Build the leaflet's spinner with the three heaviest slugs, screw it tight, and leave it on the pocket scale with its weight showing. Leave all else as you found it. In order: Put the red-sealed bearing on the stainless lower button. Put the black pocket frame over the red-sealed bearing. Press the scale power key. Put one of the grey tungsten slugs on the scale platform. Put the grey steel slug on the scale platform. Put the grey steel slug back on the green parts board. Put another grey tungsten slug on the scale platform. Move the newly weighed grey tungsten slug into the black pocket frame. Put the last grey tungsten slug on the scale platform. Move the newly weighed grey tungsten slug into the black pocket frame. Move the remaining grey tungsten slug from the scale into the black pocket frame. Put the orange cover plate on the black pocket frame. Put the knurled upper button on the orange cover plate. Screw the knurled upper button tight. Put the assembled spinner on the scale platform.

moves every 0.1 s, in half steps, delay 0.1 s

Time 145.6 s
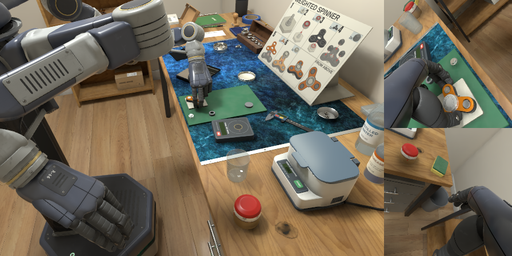C540 R455602310500600500597500474096t515488623i521606624m504606625r487607622l472604602e477543369 L498642455500600500484500599047t515484624i524423625m506422625r490460563l479461557e430614508

Lr500500497l501499498
Lr500500497l500499498
hold
L498494500t501476495r499499497l500500498
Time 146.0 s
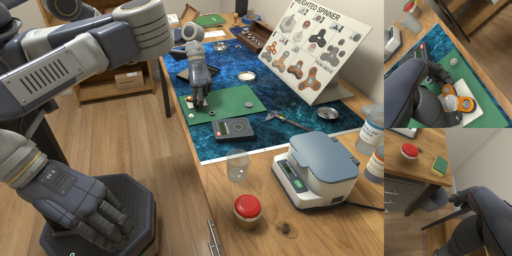C540 R455602310500600500597500474096t515488623i521606624m504606625r487607622l472604602e477543369 L498642455500600500484500599046t515485624i524425625m506423625r491460559l479460554e430614508

L498488500
L498482500
L498478500r500499499l500499499
L500472500
